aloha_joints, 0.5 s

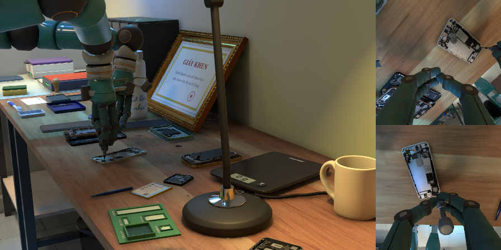R joints 122 55 -100 100 99 -69 153, 512 -113 62, 1 0 -100, 9 -100 0, 3, tips 0 -10 144, 12 8 146, -12 12 145. L joints 108 27 -70 47 -81 95 -95, 581 20 57, -28 -12 -95, -70 -65 29, 0, tips 0 4 144, 12 -4 146, -12 -5 146. Torso joints 382. Base. Camera 172 -1256 391, 43 87 -25, 90 -45 -2
[1.880, 0.467, -1.222, 0.814, -1.407, 1.656, -1.655, 0.00, 0.000, 0.004, 0.144, 0.012, -0.004, 0.146, -0.012, -0.005, 0.146, 2.130, 0.962, -1.743, 1.751, 1.736, -1.205, 2.667, 0.02, 0.000, -0.010, 0.144, 0.012, 0.008, 0.146, -0.012, 0.012, 0.145, 0.382, 0.000, 0.000, 0.000]

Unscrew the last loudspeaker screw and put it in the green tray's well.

[1.881, 0.467, -1.222, 0.813, -1.407, 1.656, -1.655, 0.00, 0.000, 0.003, 0.144, 0.012, -0.003, 0.146, -0.012, -0.004, 0.145, 2.133, 0.967, -1.740, 1.760, 1.737, -1.209, 2.672, 0.00, 0.000, 0.003, 0.138, 0.012, 0.003, 0.144, -0.012, -0.005, 0.138, 0.382, 0.000, 0.000, 0.000]
